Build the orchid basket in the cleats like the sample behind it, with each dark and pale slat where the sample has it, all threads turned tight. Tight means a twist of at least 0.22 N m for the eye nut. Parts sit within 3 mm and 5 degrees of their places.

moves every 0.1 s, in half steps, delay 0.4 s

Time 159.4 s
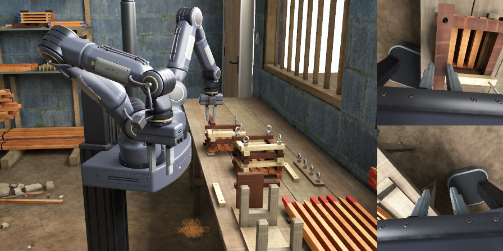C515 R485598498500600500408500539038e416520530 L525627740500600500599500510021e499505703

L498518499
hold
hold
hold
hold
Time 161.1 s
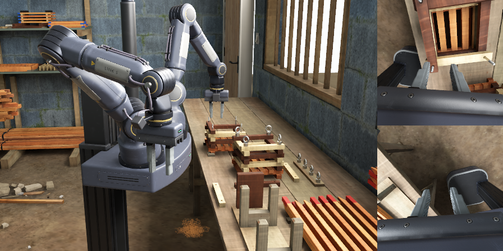C515 R485598498500600500408500539038e416520530 L534619727500600501598500478038e490502699

L535482406498566499500
L531488401500570500500
L526494398500572500500
L518500395497572501500
L510500397497572501500
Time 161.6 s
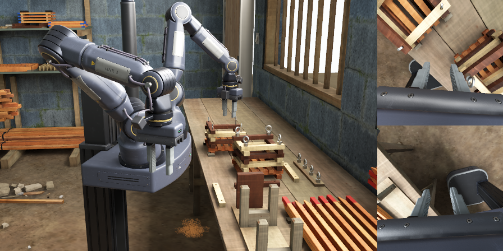C515 R485598498500600500408500539038e416520530 L546613702500600501567500426038e488501699

L504500398498572499500
L497500398500570500500
L489500395500572500500
L482500398497570501500
L477500399497568501500
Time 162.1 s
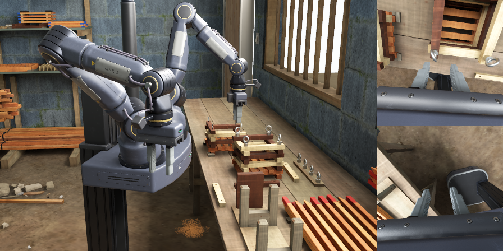C515 R485598498500600500408500539038e416520530 L551612673500600500504500400038e497502696

L473504402498568499500
L466512404500566500500
L465534418499558502500
L466558428497550501500
L468574439498544499500
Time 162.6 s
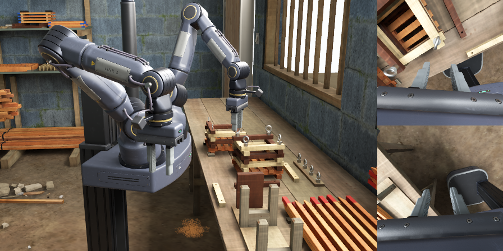C515 R485598498500600500408500539038e416520530 L546612644500600501441501420038e507502688

L468580443500540500500
L467580445499538502500
L465582447497538501500
L466578449498536499500
L467568455498532499500
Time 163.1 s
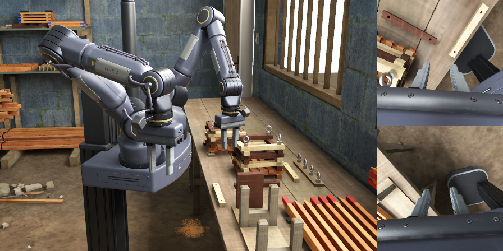C515 R485598498500600500408500539038e416520530 L537628624500600501410500456038e524508670

L474552467498524499500
L483536479500516500500
L490518489
hold
L498500503498500499500
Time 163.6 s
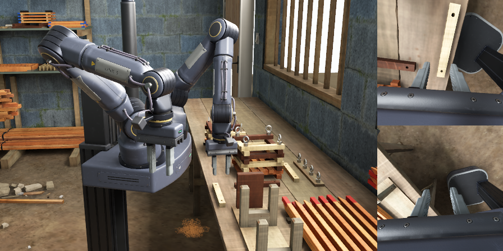C515 R485598497500600500408500539038e416520530 L529648611500600500401500485038e533519645

hold
hold
L499498502
hold
L501498503
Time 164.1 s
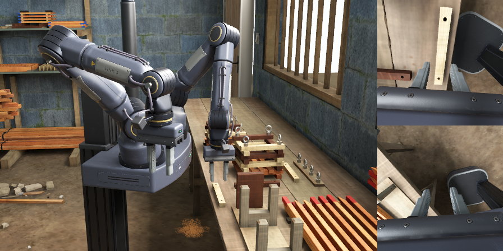C515 R485598498500600500408500539038e416520530 L528651609500600500401500489038e533521641

L500498504
hold
hold
hold
L498514499
L498530496
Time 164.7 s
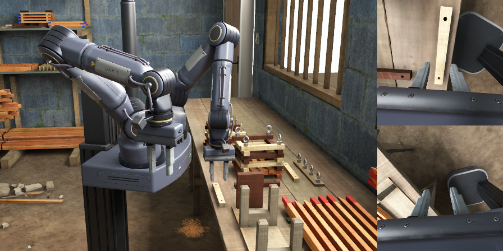C515 R485598498500600500408500539038e416520530 L528651610500600500401500489038e533520641

L498544496
L499548497e508536455
L498542499e505532463
L499532502e499524468
L499516502e498512482
Le499502494
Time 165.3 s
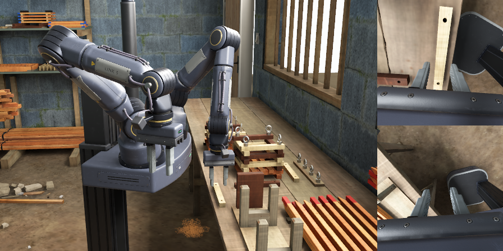C515 R485598498500600500408500539038e416520530 L528658608500600500401500489038e534526633

L499498502500502500500
hold
hold
L499500502500500500462
hold
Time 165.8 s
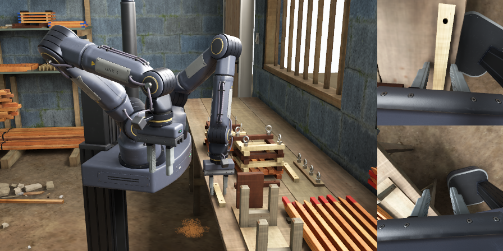C515 R485598498500600500408500539038e416520530 L528664608500600500401500489038e534530629

hold
hold
hold
hold
hold
hold
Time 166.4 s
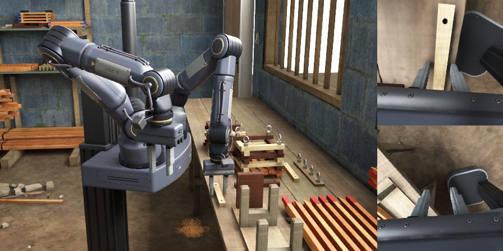C515 R485598498500600500408500539038e416520530 L528664608500600500401500490027e534530629

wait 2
L500474504500498500500
L502446508500496500500
L509426523498484499500
L516418539500472500500
L518414552500464500500
L523416560500458500500
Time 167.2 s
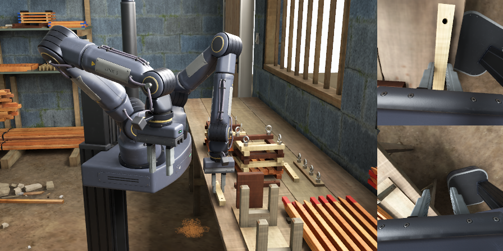C515 R485598498500600500408500539038e416520530 L528658609500600500401500488021e534526635

L525418564500454500500
L524418566500452500500
L523416567500452500500
L523418565502454501500
L523420567502452501500
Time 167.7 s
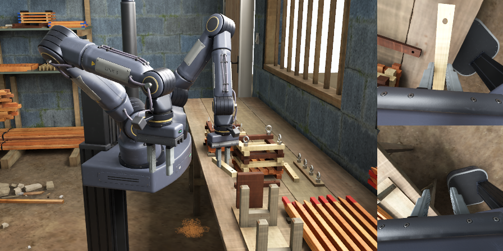C515 R485598498500600500408500539038e416520530 L534636622500600500411500455021e527510663

L524428573500450500500
L527448584500440500500
L527474594500432500500
L527490601500428500500
L527498606502428501500
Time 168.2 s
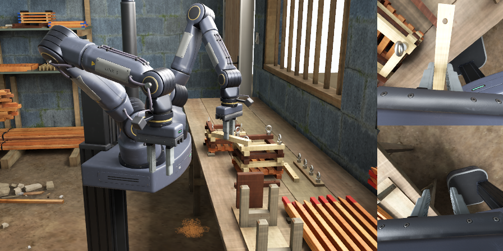C515 R485598498500600500408500539038e416520530 L540614641500600500440500420021e506502688

L526500607503426499500
L524500606501426498500
L521498604501426498500
L517498606502426501500
L517500606502428501500
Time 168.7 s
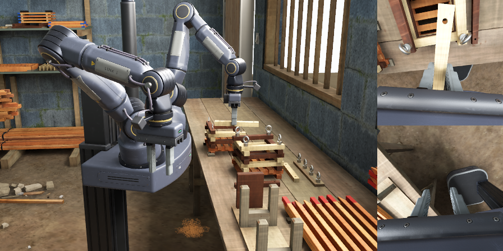C515 R485598498500600500408500539038e416520530 L547610668500600500504500400021e495501696

L516500608501426498500
L511502607501426498500
L509504608500426500500
L506514604500428500500
L506524604503430499500
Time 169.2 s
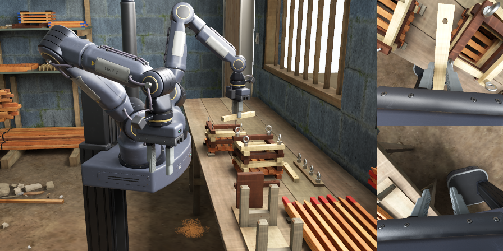C515 R485598498500600500408500539038e416520530 L552610697500600500568500426021e492501698

L504530593503438499500
L501532587500442500500
L500524567500456500500
L500518548501468498500
L499508523501484498500
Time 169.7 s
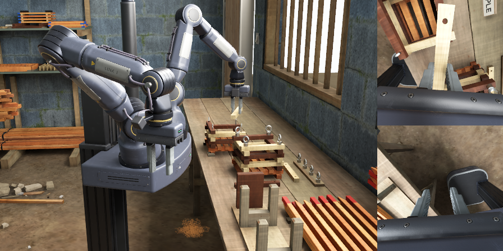C515 R485598498500600500408500539038e416520530 L554615725500600500599500485021e502504699

L497502508
hold
hold
hold
hold
